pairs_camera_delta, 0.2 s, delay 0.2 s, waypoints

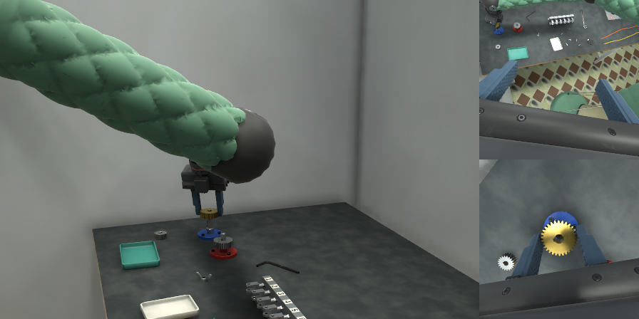R -78 130 1471, 8 88 46, 97 3 -23, 47. L -537 -347 1038, 68 74 3, -15 19 -97, 110. Camera 530, -1 -97 -23

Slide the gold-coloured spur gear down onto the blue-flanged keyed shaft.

R: position x=+0 y=+10 z=+2 rotation rx=+0.5 ry=+0.0 rz=+0.2 grip=-14 | L: position x=+0 y=+0 z=+0 rotation rx=+0.1 ry=+0.0 rz=-0.1
